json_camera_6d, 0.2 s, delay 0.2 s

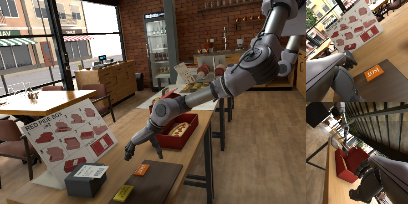R 386 -19 1439, -46 88 11, -71 -29 -65, 40, tips 15 20 124, 23 74 125, 5 74 125, -11 40 66, -27 37 59. L -30 210 861, 11 95 28, 95 -2 -31, 96, tips 15 15 122, 26 -108 123, 5 -109 124, -16 -109 120, -40 -105 102. Base. Camera 1339, -11 -96 -27
{"right": {"position": [0.386, -0.019, 1.439], "rotation": [0.540, 0.369, -0.756, -0.708, -0.287, -0.645], "gripper": 0.040, "thumb": [0.015, 0.020, 0.124], "index": [0.023, 0.074, 0.125], "middle": [0.005, 0.074, 0.125], "ring": [-0.011, 0.040, 0.066], "little": [-0.027, 0.037, 0.059]}, "left": {"position": [-0.030, 0.210, 0.861], "rotation": [0.286, -0.296, 0.911, 0.952, -0.022, -0.306], "gripper": 0.096, "thumb": [0.015, 0.015, 0.122], "index": [0.026, -0.108, 0.123], "middle": [0.005, -0.109, 0.124], "ring": [-0.016, -0.109, 0.120], "little": [-0.040, -0.105, 0.102]}, "base": [0.000, 0.000, 0.000]}

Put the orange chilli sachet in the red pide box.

{"right": {"position": [0.385, -0.019, 1.439], "rotation": [0.540, 0.369, -0.756, -0.707, -0.288, -0.646], "gripper": 0.040, "thumb": [0.015, 0.020, 0.124], "index": [0.023, 0.074, 0.125], "middle": [0.005, 0.074, 0.125], "ring": [-0.011, 0.040, 0.066], "little": [-0.027, 0.037, 0.059]}, "left": {"position": [-0.030, 0.209, 0.861], "rotation": [0.287, -0.295, 0.911, 0.952, -0.022, -0.307], "gripper": 0.096, "thumb": [0.015, 0.015, 0.121], "index": [0.026, -0.108, 0.123], "middle": [0.005, -0.109, 0.124], "ring": [-0.016, -0.109, 0.121], "little": [-0.040, -0.105, 0.102]}, "base": [0.010, 0.009, -0.075]}
